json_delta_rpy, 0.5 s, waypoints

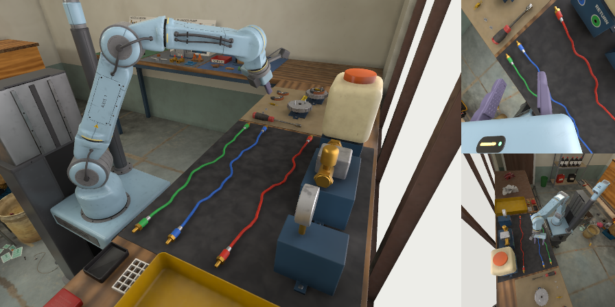R 495 409 1099, 13 54 -83, 91 -39 -11, 56. Base. Camera 787 -388 1405, -40 73 -55, 88 47 -1

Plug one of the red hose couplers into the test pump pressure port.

{"arm": {"position": {"x": 81.2, "y": 62.5, "z": -80.2}, "rotation": {"roll": 13.4, "pitch": -8.2, "yaw": 8.2}, "grip": 0.65}, "base": {"forward": 0.0, "left": -0.1, "turn_left": 0.0}}
